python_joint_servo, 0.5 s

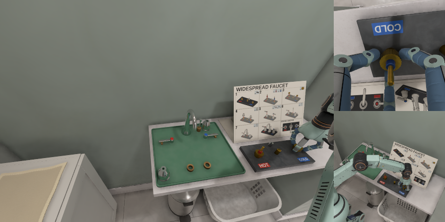R joints 53 42 67 8 65 -110, 361 -494 51, 0 0 -100, 59 80 0, 37, tips 0 -26 146, 23 13 147, -23 13 146. Torso joints 235. Base. Camera 59 197 604, 77 -12 -63, -16 -99 0
arm.servo_j([0.927, 0.727, 1.173, 0.146, 1.140, -1.917])
arm.gripper.move(0.037)
arm.move_thumb(0.000, -0.026, 0.146)
arm.move_index(0.023, 0.013, 0.147)
arm.move_middle(-0.023, 0.013, 0.146)
torso.move(0.235)
base.move(0.000, 0.000, 0.000)

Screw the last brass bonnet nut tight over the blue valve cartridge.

arm.servo_j([0.927, 0.727, 1.174, 0.146, 1.139, -1.916])
arm.gripper.move(0.015)
arm.move_thumb(0.000, -0.015, 0.142)
arm.move_index(0.006, 0.003, 0.140)
arm.move_middle(-0.007, 0.004, 0.140)
